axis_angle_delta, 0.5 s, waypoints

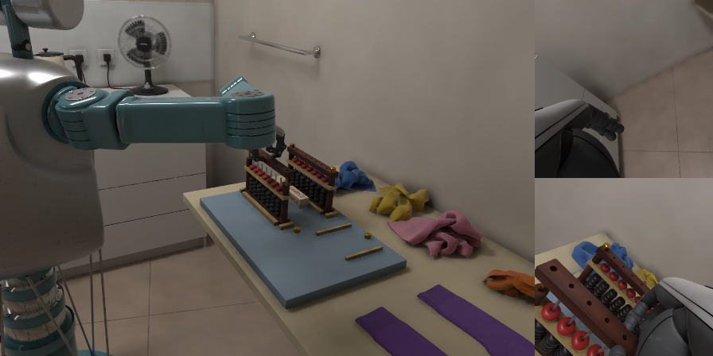R 522 -330 968, 1 2 -100, 93 -36 0, 10, tips 17 29 107, 18 63 108, 6 45 63. L 317 345 825, -14 -1 -99, -99 0 14, 96, tips 15 12 123, 21 -106 124, 4 -106 125. Base. Camera -330 -959 1385, 74 54 -40, 61 -79 4

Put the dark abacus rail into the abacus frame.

right position: 0.0 0.0 -1.2; gripper: 0.0; thumb: 0.0 0.9 -0.5; index: 0.2 -1.1 -0.5; middle: 0.0 0.0 0.0
left position: 0.0 0.0 0.0
